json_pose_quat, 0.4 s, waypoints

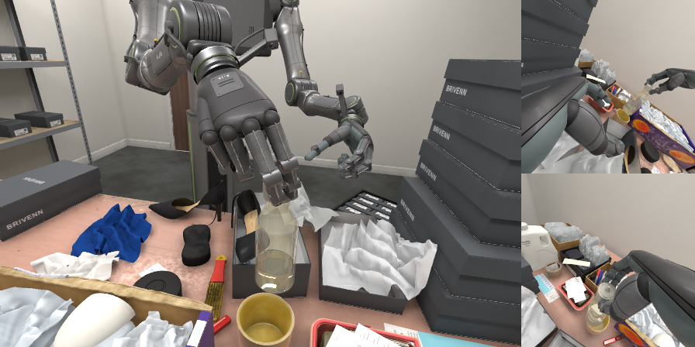R 900 -356 291, 22 29 -93, 92 -38 11, 32, tips 17 32 147, 28 81 149, 7 82 148, -12 51 67, -26 50 61. L 778 -117 234, 0 -91 -42, -100 1 -2, 85, tips 17 -4 148, 28 -107 149, 8 -107 149, -12 -48 79, -25 -46 71. Camera 1150 -556 449, -75 52 -41, 55 83 4
{"right": {"position": [0.900, -0.356, 0.291], "rotation": [0.056, -0.811, -0.556, -0.176], "gripper": 0.032, "thumb": [0.017, 0.032, 0.147], "index": [0.028, 0.081, 0.149], "middle": [0.007, 0.082, 0.148], "ring": [-0.012, 0.051, 0.067], "little": [-0.026, 0.050, 0.061]}, "left": {"position": [0.778, -0.117, 0.234], "rotation": [0.374, 0.589, -0.605, 0.385], "gripper": 0.085, "thumb": [0.017, -0.004, 0.148], "index": [0.028, -0.107, 0.149], "middle": [0.008, -0.107, 0.149], "ring": [-0.012, -0.048, 0.079], "little": [-0.025, -0.046, 0.071]}}

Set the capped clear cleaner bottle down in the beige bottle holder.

{"right": {"position": [0.915, -0.378, 0.263], "rotation": [0.052, -0.811, -0.555, -0.178], "gripper": 0.017, "thumb": [0.022, 0.070, 0.132], "index": [0.026, 0.060, 0.142], "middle": [0.006, 0.062, 0.141], "ring": [-0.012, 0.051, 0.066], "little": [-0.025, 0.050, 0.061]}, "left": {"position": [0.777, -0.116, 0.234], "rotation": [0.375, 0.588, -0.605, 0.385], "gripper": 0.086}}
